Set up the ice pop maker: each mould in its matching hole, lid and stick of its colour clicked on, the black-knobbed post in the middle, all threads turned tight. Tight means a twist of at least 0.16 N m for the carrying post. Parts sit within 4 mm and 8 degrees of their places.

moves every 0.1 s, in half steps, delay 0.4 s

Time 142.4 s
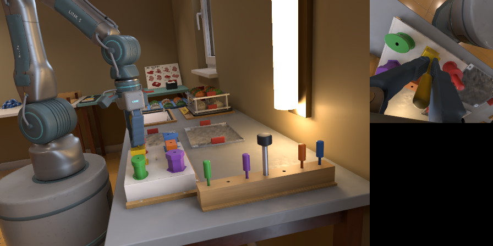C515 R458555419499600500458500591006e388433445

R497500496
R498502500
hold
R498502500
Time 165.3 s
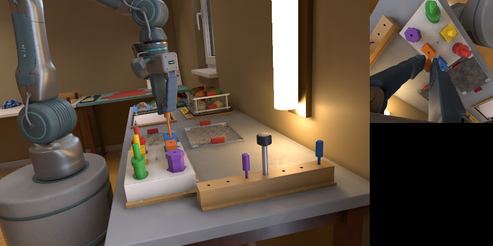C515 R479535423500600500436500577014e395433444

R498518500
R498526500
R498540500
R498552500
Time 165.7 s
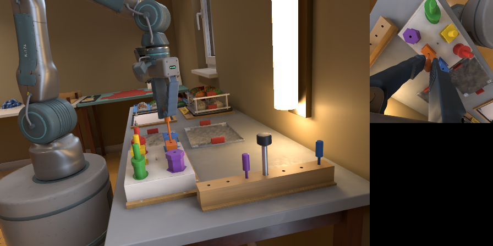C515 R479538423498600499437500578014e397433443

R496550501
R496540501500500500500
R496530501
R498524500
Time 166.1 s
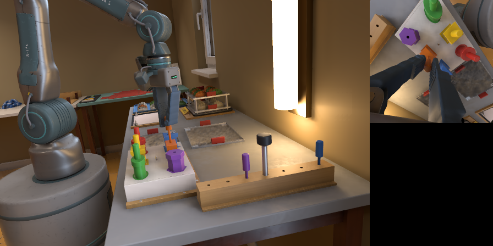C515 R480545422498600499437500578014e400434443

R498520502
R496524501
R496526501
hold
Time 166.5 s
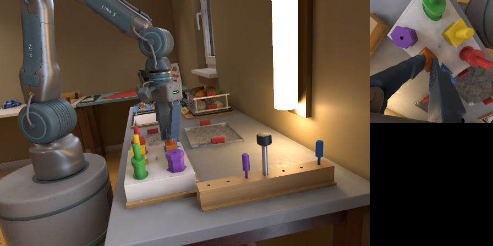C515 R479553422498600499437499578014e405435441

hold
hold
R494512501
R496506501500500502507
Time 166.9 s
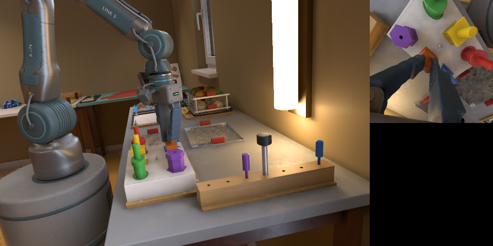C515 R480555423499600499437500578015e406435441

R496502501
R496500503500500502511
R496498503
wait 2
R496494501
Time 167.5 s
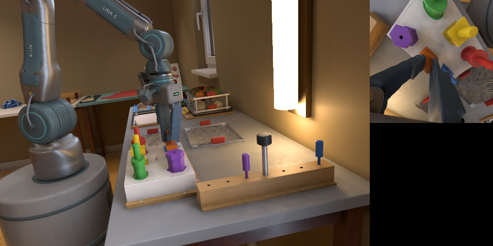C515 R480555423499600499437500578015e406435441

R496484501
R496470503
R496450503
R500442498
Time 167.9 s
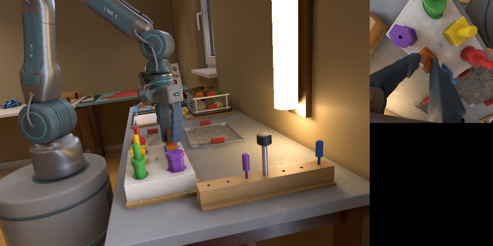C515 R480555423498600499437499578025e406435441

R508460489502500498500
R515490479501500496500
R512512484
R505520493
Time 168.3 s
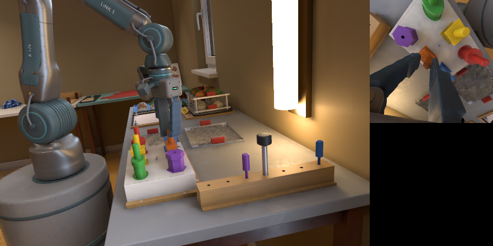C515 R479549423498600499437500578025e403434442

R498522500
R496526501
R496526501
hold
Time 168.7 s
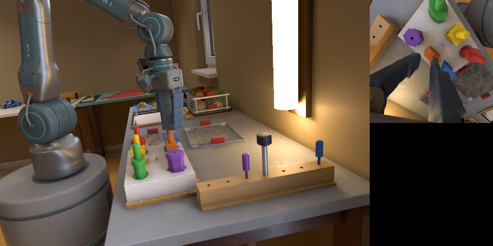C515 R482546420500600500437500578025e402434442

R496526501
hold
hold
R496518501
R496508501
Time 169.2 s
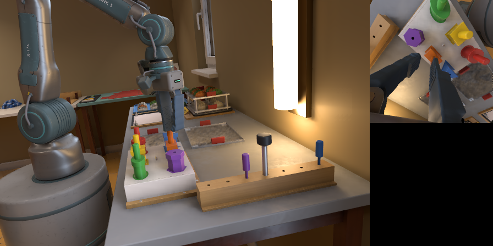C515 R482546420501600500437500578025e403434441

R498500500500500500500
R498490500
R496476503
R498466500500500500505
R520466483500504500500
R546474460500508500500
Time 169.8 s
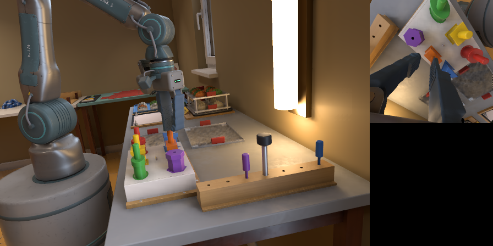C515 R482546420500600500437500578025e403434441

R570488443500516500500
R579500433500522500500
R582506431500524500500
R584508430498524498500
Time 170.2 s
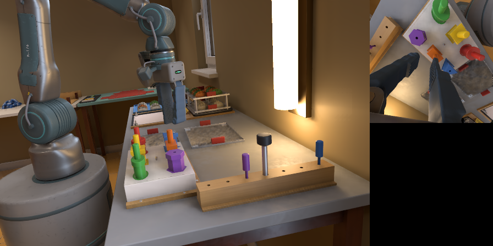C515 R485540418500600500439500579030e402434442

R585508432498524498500
R583510433498524498500
R575514438500520498500
R564518445498518498500
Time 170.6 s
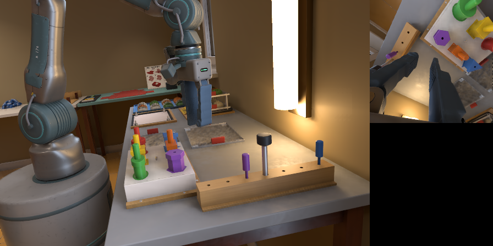C515 R501540404499600501451499587030e417438435

R546520460
R527518478498504498500
R511510492
hold
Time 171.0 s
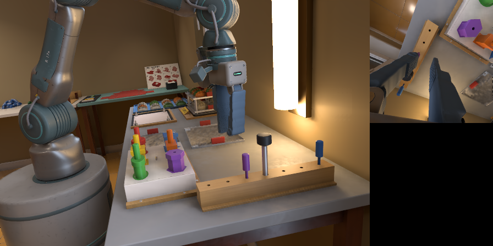C515 R518543390499600501465499594030e434447426

R498498500500500498500
hold
R496500501
R498510502
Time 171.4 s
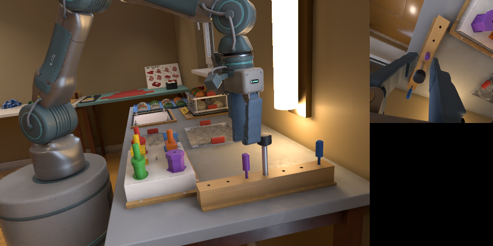C515 R524547386500600500468500595030e441452422

R498522502
R498536502
R496544501
R496544501
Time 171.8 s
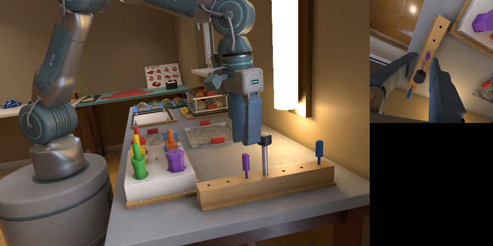C515 R523547386500600500468500595030e441452422

R498538500
R498526500
R500516498
R498506498
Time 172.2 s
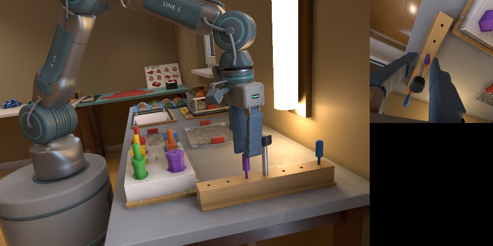C515 R524555386500600500468500595030e443453421

hold
hold
R496498501500500500470
hold
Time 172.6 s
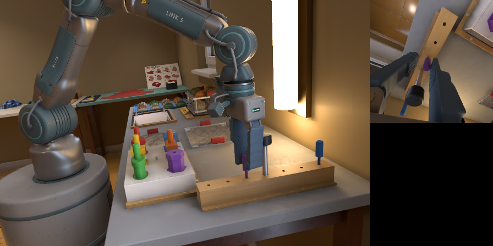C515 R524561385500600500468500595030e445455420

hold
hold
hold
hold
R498488502
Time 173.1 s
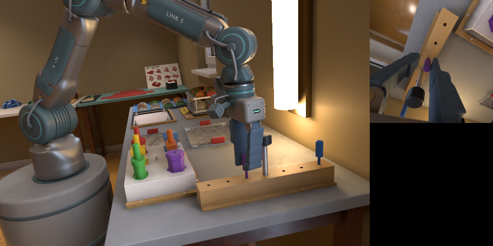C515 R524561385500600500468500595019e445455420

R498472502
R496446503
R490422504
R472412513500498500500
R442424527500496500500
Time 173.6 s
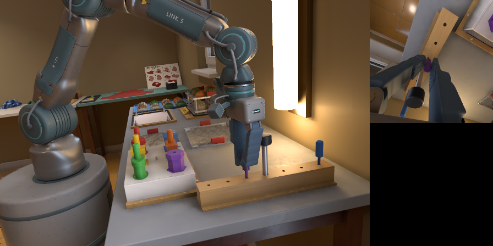C515 R524561385500600500468500595014e445455420

R417440539500494500500
R405452543500492500500
R402460544500492502500
R402466544500492502500
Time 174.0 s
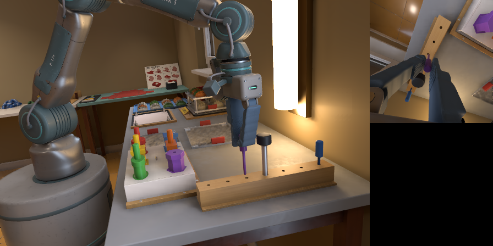C515 R522547386500600500468500595014e439451423

R404470543502492502500
R409478542502492502500
R426490534500494502500
R449504524
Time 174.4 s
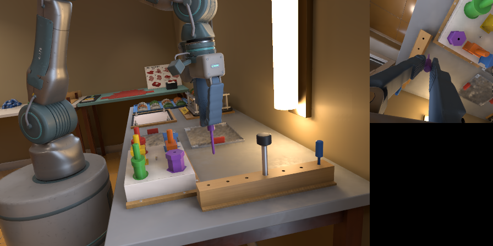C515 R504537394501600499463501593014e422440430

R472510513
hold
hold
hold
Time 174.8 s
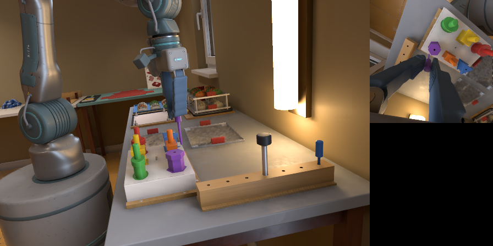C515 R486533402501600500459501591014e405435438

hold
R496508501
R496518501500500502500
R498520500
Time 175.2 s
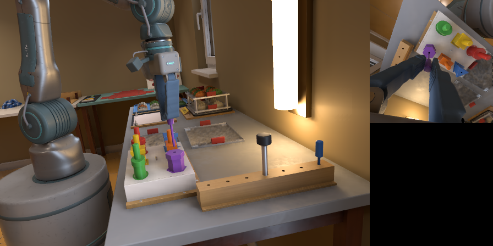C515 R483535404500600500458500591014e403434439

R498516500
R498518502
R496524503
R498540502
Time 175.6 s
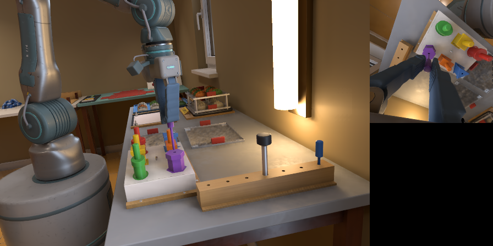C515 R483537404499600500458500591014e404435438

R496552501
R498552500
R496540501
R496530503
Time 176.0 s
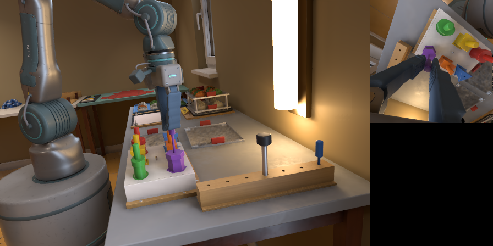C515 R483542404499600500458500591014e406435438

R496524503
R498520500
R496524501
R496526501
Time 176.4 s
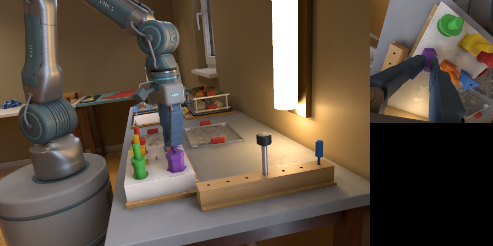C515 R483552404499600500458499591014e411436435

hold
hold
hold
R496512503
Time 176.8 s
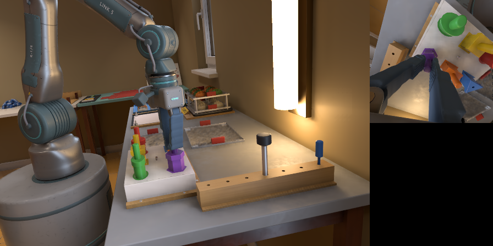C515 R483554404500600500458500591015e412436435

R496506503502500502507
R496502503
R494498503500500502511
hold
hold
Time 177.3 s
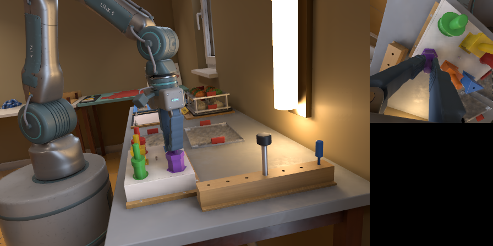C515 R483555404500600500458500591014e412437435

hold
R498494500
R498484502
R497470505
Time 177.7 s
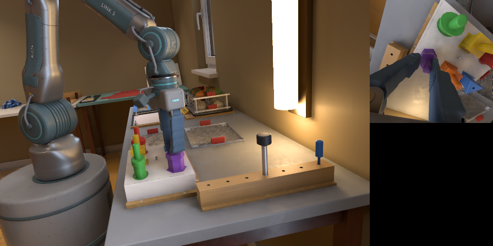C515 R483555404499600500458500591025e412437435

R498450502
R500442498
R506460485500500498500
R510490476
R509512480502500498500
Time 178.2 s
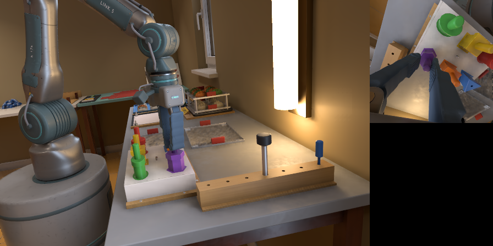C515 R483552404499600500458500591025e410436436

R503520491
R496522501
R494526503
R496526503
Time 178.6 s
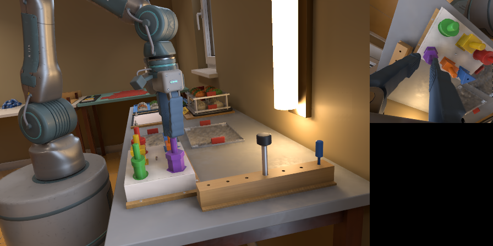C515 R484545402500600500458500591025e408436436

R496526503
hold
hold
R496518503
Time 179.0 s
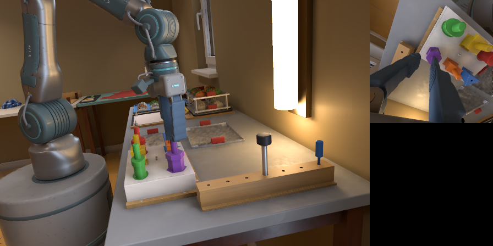C515 R485546400501600501458500591025e410436435

R496508501
R496500501
R496490501
R494478503
R499468504498500500505
R525466502
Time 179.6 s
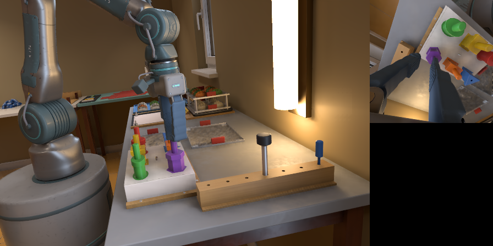C515 R485546400501600501458499591025e410436435

R557470499500504498500
R586482495501510494500
R598492493501514492500
R604500492501516492500
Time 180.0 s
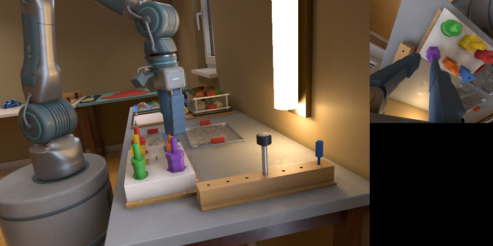C515 R485542401500600500458500591025e408436436

R606504492501516492500
R604504492501514492500
R604504492501514492500
R606504494501514492500
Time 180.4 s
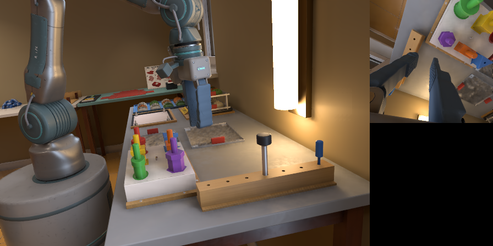C515 R503539399503600500465501594030e418439433

R606506492501514492500
R606504492503514491500
R604504492502514490500
R604504492502514490500
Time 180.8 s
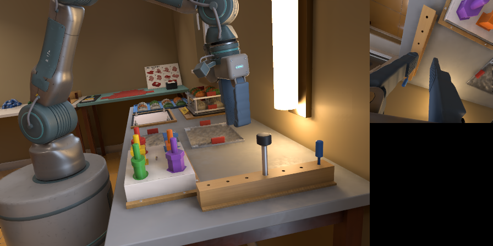C515 R525540397508600501475501597030e433446429

R604506492500514490500
R596510493501514492500
R582514495501512494500
R556516497
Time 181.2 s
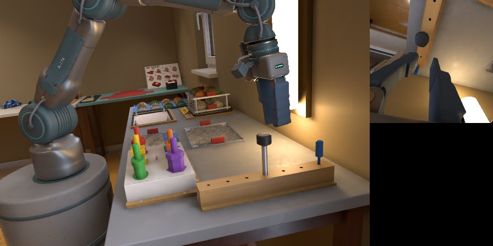C515 R547542395512599501485501599030e449457425

R532516499501502496500
R512510500
R502502500
hold
